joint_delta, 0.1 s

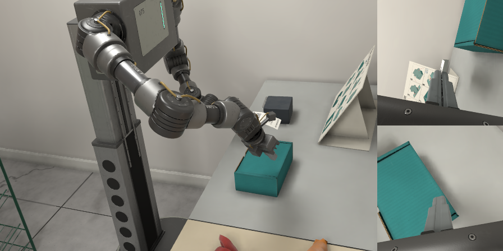R joints 67 31 -100 91 -34 -18 68, 562 -101 141, 30 45 -84, 91 -40 12, 0. L joints -14 24 -47 99 38 9 -75, 417 164 130, 97 -24 -5, -5 0 -100, 0. Torso joints 920. Base. Camera 890 -1364 1031, -39 78 -49, 92 38 -12

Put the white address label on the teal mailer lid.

R500500500499500500500501 L529427473467497489450499 B500500500
